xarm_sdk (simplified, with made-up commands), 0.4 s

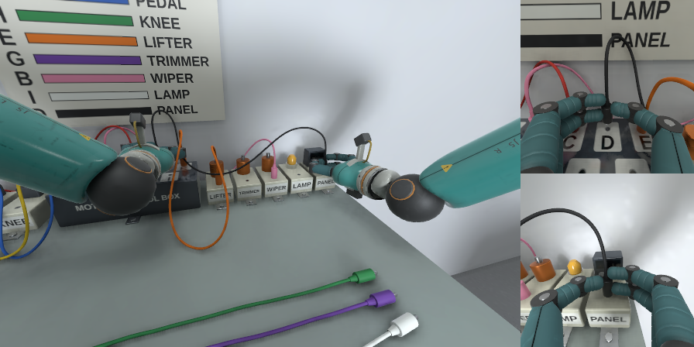R 670 -228 868, 97 20 -12, 19 -98 -2, 6, tips 0 -13 129, 12 8 131, -12 12 131. L 679 163 911, 98 14 -12, 14 -99 -6, 6, tips 0 12 129, 12 -10 130, -12 -12 131. Base. Head -7 25. Camera 199 -11 1063, 90 -11 -42, -12 -99 0
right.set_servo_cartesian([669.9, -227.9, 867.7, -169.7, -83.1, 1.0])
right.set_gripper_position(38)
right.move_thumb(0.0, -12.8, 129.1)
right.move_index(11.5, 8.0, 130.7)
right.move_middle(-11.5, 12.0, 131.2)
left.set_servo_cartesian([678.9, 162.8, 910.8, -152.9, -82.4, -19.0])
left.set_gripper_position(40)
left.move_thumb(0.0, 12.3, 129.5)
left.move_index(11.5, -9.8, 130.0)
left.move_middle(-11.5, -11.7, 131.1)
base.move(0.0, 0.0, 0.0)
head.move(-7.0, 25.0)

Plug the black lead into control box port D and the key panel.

right.set_servo_cartesian([669.4, -227.9, 865.0, -169.7, -82.9, 1.0])
right.set_gripper_position(0)
right.move_thumb(0.0, 4.0, 117.3)
right.move_index(11.5, -6.9, 121.0)
right.move_middle(-11.5, -4.0, 121.4)
left.set_servo_cartesian([679.7, 162.7, 901.3, -153.1, -82.3, -18.8])
left.set_gripper_position(0)
left.move_thumb(0.0, -0.8, 121.3)
left.move_index(11.5, -0.6, 124.7)
left.move_middle(-11.5, 0.3, 124.1)
head.move(-6.9, 25.0)
